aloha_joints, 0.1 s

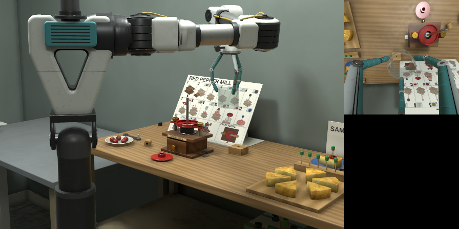R joints 80 94 -71 106 92 -98 9, 394 -616 264, 0 -1 -100, 100 7 0, 79, tips 0 -45 199, 40 23 199, -40 23 199. Torso joints 509. Base. Camera -1366 -18 566, 96 -20 -21, -20 -98 1
[1.397, 1.636, -1.248, 1.858, 1.610, -1.711, 0.156, 0.45, 0.000, -0.045, 0.199, 0.040, 0.023, 0.199, -0.040, 0.023, 0.199, 0.509, 0.000, 0.000, 0.000]

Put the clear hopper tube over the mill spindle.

[1.438, 1.560, -1.176, 1.932, 1.657, -1.817, 0.301, 0.37, 0.000, -0.036, 0.198, 0.027, 0.015, 0.198, -0.026, 0.015, 0.198, 0.509, 0.000, 0.000, 0.000]
